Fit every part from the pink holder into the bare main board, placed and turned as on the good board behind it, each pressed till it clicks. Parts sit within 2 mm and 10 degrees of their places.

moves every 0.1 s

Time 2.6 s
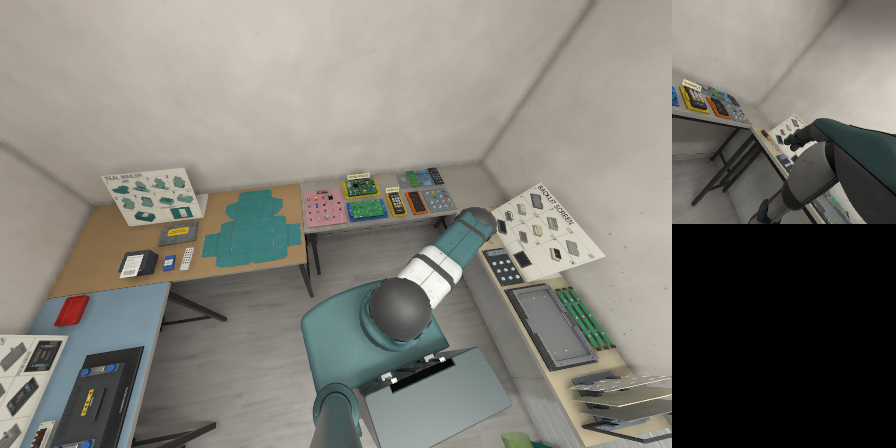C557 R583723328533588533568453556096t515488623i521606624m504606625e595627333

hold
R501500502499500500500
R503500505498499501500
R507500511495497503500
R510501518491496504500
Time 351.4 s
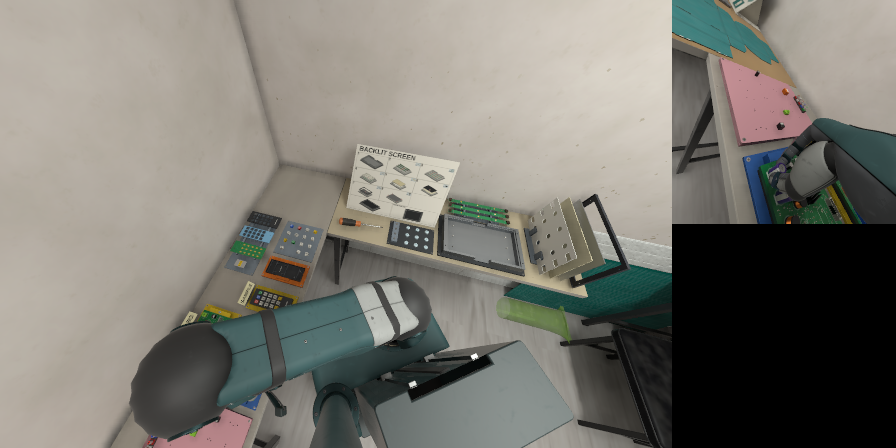C557 R436711237496600498406496465002t515536623i516560625m507545563e463571251

hold
hold
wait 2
R499501500t502512496i502488496
Rt500499500i500499500
Rt500498500i500502500
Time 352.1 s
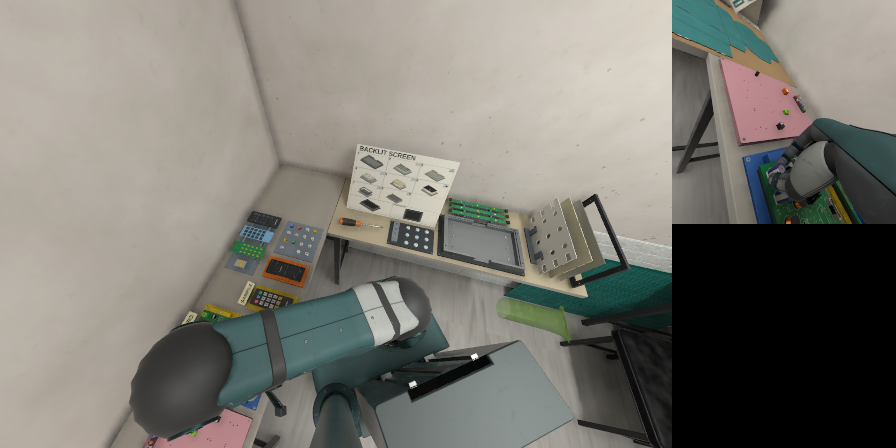C557 R436710237497600498406496465003t516534624i516560625m507545562e463571251

R500501499t500498500i500503500
R500499500i500502500
R500495500
R500490500i500499500
R501487500t500501500
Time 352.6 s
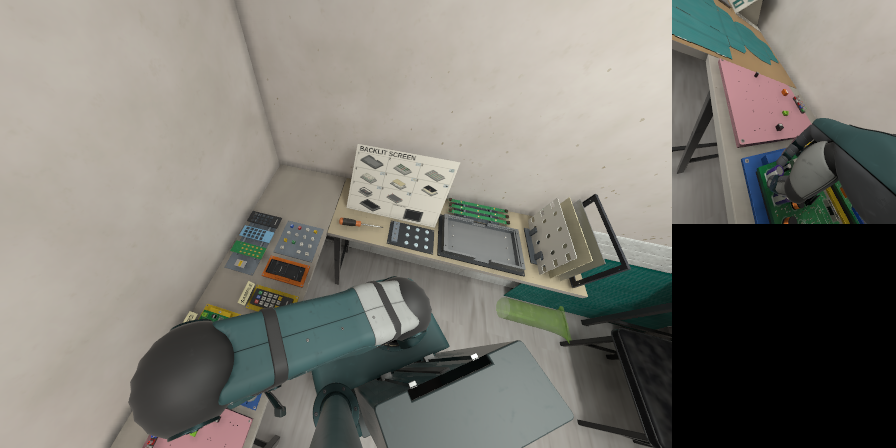C557 R436709237497600498406496465007t516532624i516562625m507545562e465569252

R500485500
R501486500t500499500i499500500m500499502
R500491500i499502500m500499506
Rt499498500
R500500500
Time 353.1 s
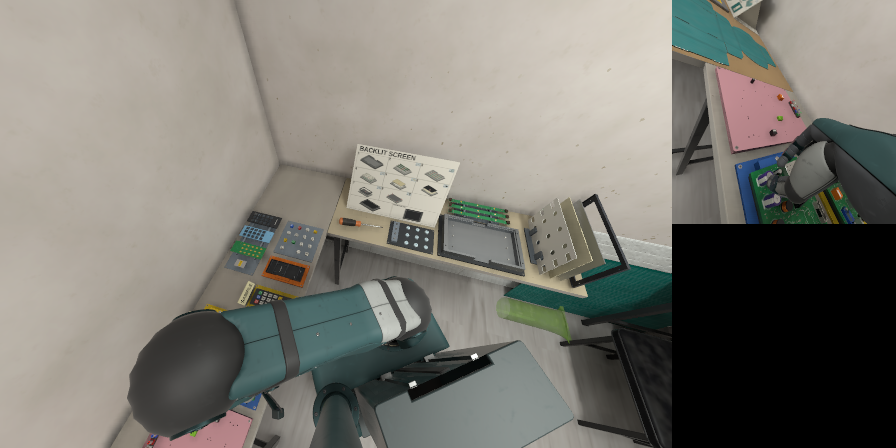C557 R436703237497600498406496465007t515531624i516563625m507543567e468564253

Rt500498501i500501501m499500506
Rm499500502
Rt500495502i499507502m500500502
Rt500483502i499519502m500500501
Rt500469501i499531500m500500502
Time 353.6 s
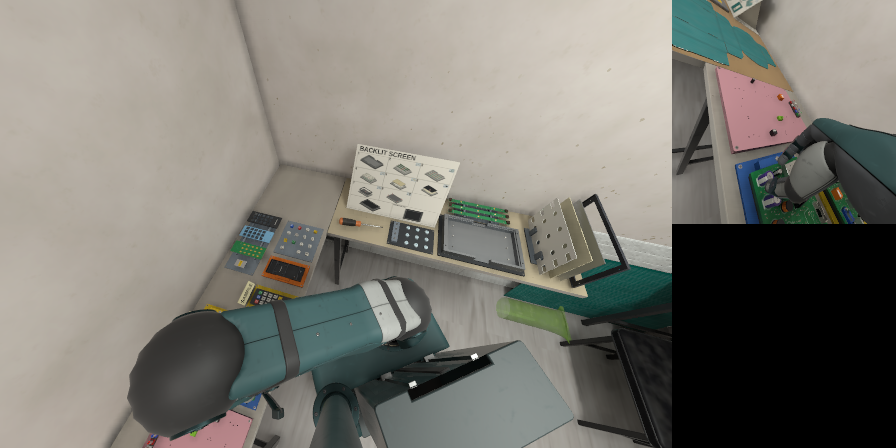C557 R436703237497600498406496465017t515525626i515571627m507543571e468564253

Rt500464498i500532498m500500502
Rt500473496i501524496m500500503
hold
hold
hold
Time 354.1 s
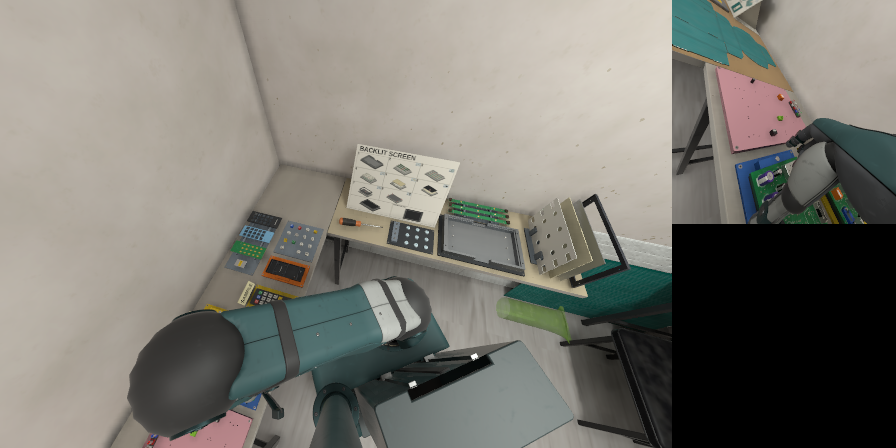C557 R436703237497600498406496465071t515488623i515605624m506543574e468564253

hold
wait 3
R495496499499501500500t500515501i500489501
R489492498498503499500t500517499
R479491496496506498500t500516497i500487501
R468491494494510498500t500511490i500487490
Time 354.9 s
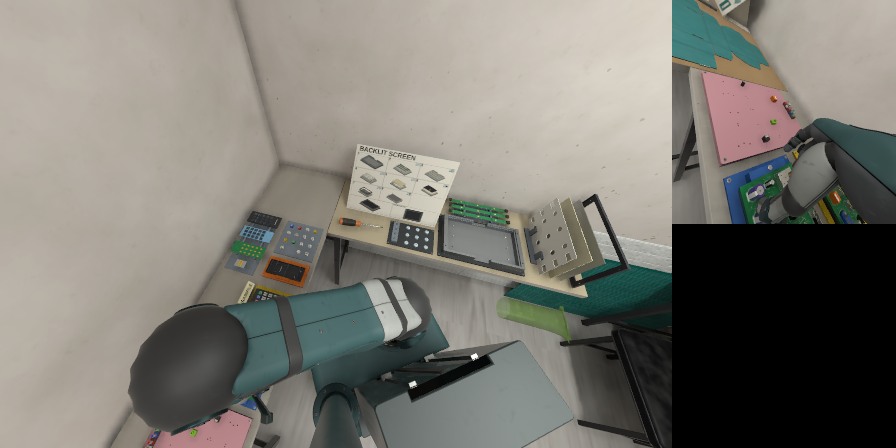C557 R429700235498600495404497472047t515505622i515592625m506543574e469562254

R456495493492513497500t501512484i500487485
R447498493490515497500t501511486i501488483
R443500493490517497500t501512491i501491490
R444500495490517497500t501510497i501490496
R451499497491514498500t501511499i501490499
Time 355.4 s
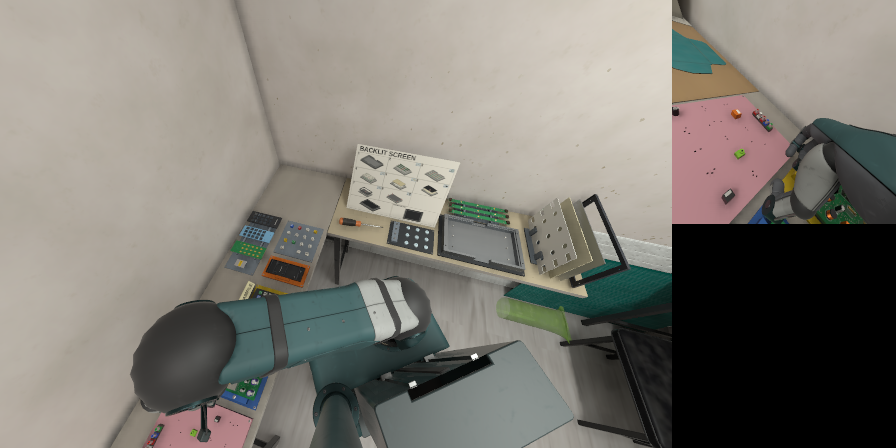C557 R404700231501598479400500497023t517521607i516574608m506543574e464567256

R461499499493512499500t500500499i500499499
R474500500495508500500t500503498i501496498m500500498
R484500501497505500500t500503500i500496500m500501500
R492500502t500499500i501494499m500500499
Rt500499501i500498501m500500501
